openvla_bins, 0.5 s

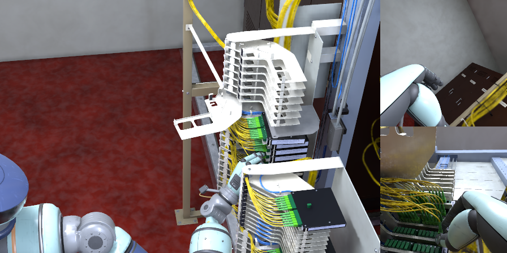R 216 96 1922, 73 -42 54, 14 -68 -72, 0, tips 16 37 124, 17 56 125, 6 44 66, -10 42 58. L -642 -69 1821, 93 -26 25, 36 75 -56, 96, tips 15 12 123, 21 -106 124, 4 -106 125, -13 -107 122. Camera 2306, 1 -76 -65

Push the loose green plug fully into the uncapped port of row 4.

128 127 129 128 128 128 1 128 127 128 127 130 129 128 129 127 128 128 128 128 128 128 128 128 128 255 128 128 128 128 128 128 128 128 128 128 128 128
